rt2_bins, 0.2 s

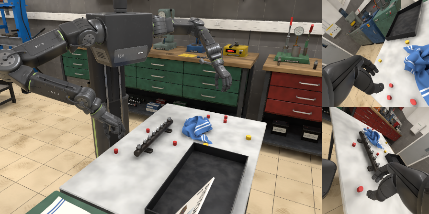R 293 -233 87, 0 -1 -100, 55 83 -1, 30, tips 13 18 104, 20 61 105, 5 60 105, -9 34 55, -18 33 50. L 411 344 190, 0 0 -100, -97 25 0, 30, tips 13 -18 104, 18 -61 105, 4 -61 105, -10 -61 102, -23 -62 92. Base. Camera 1074 -710 603, -66 63 -40, 69 73 1

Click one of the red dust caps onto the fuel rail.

0 127 129 120 127 127 130 161 128 128 128 128 128 128 128 128 128 128 128 128 128 128 128 125 134 122 129 127 127 160 128 128 128 128 128 128 128 128 128 128 128 128 128 128 128 128 128 128
